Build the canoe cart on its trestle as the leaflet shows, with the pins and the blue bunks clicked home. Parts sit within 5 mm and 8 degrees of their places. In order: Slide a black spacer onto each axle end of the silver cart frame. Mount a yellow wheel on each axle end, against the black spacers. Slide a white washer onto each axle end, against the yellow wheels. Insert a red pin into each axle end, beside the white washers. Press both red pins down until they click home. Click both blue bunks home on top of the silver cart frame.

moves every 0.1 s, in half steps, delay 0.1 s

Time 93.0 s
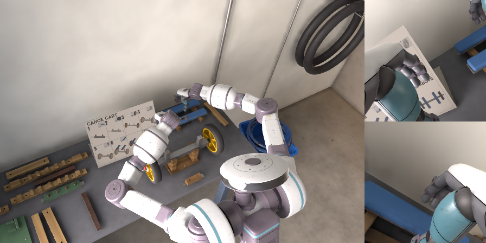C551 R529919624501600499448501585067t521514653i534602655m509602655e639833545 L498890549500600500552500415068t521486653i534397655m509398654e454870432

R500524498t500509500i500491500m500492500
R498512498t500511500i500490500m500490500
Rt500511500i500489500m500489500
Rt500510500i500489500m500489500
Rt500504499i500498499m500498499
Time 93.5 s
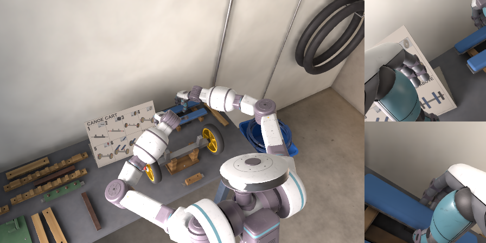C551 R529924624501600500448501585044t522525654i534590655m509590655e637835545 L498890549500600500552500415068t521486653i534397655m509398654e454870432

Rt502522494i499491497m500492496
Rt504539487i498484495m499484493
Rt504541486i498480495m499481493
Rt504542485i498476494m499477492
hold
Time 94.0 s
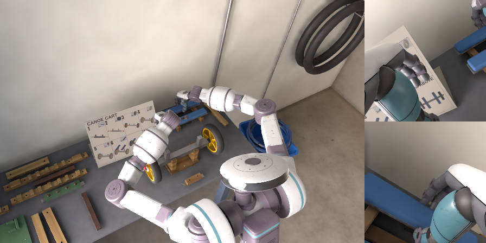C551 R529924624501600500448501585041t522528653i534590654m509590654e637835545 L498890549500600500552500415068t521486653i534397655m509398654e454870432

Rt504542485
Ri497477494
hold
R502498500
R502496498
Rt504542485i497478494m498479492
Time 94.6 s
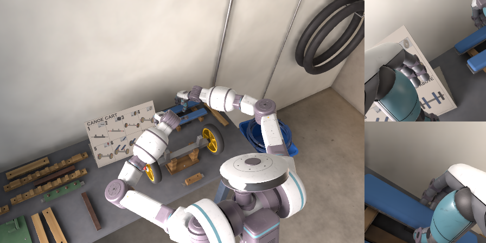C551 R529924624501600500448501585041t522527653i534589654m510589654e637835545 L498890549500600500552500415068t521486653i534397655m509398654e454870432

hold
hold
R498486502
R496472501502498500500
R500448498502494500500
